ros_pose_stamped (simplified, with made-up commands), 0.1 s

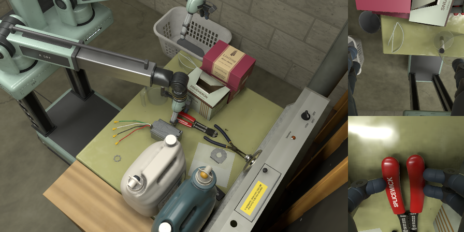R 700 92 12, 5 1 -100, -11 99 1, 46, tips 0 -34 132, 12 29 131, -12 30 131. L 598 304 323, 1 0 -100, 0 -100 0, 126, tips 0 75 145, 12 -74 147, -12 -74 147. Camera 1106 -534 1256, -30 42 -86, 80 60 2
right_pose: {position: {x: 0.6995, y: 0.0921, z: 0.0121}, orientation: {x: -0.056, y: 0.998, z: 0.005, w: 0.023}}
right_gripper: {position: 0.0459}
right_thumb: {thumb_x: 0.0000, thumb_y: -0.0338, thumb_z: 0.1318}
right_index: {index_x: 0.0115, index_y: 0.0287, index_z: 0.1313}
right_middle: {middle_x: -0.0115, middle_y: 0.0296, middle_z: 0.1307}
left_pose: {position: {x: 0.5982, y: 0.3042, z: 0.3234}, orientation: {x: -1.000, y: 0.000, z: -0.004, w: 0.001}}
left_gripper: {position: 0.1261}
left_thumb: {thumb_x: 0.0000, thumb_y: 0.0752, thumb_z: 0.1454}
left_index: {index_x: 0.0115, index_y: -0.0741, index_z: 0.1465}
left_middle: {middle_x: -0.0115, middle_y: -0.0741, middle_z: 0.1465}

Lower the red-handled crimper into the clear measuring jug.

right_pose: {position: {x: 0.6986, y: 0.0913, z: 0.0134}, orientation: {x: -0.056, y: 0.998, z: 0.005, w: 0.023}}
right_gripper: {position: 0.0308}
right_thumb: {thumb_x: 0.0000, thumb_y: -0.0157, thumb_z: 0.1239}
right_index: {index_x: 0.0115, index_y: 0.0147, index_z: 0.1255}
right_middle: {middle_x: -0.0115, middle_y: 0.0156, middle_z: 0.1267}
left_pose: {position: {x: 0.5979, y: 0.3040, z: 0.3236}, orientation: {x: -1.000, y: 0.000, z: -0.004, w: 0.001}}
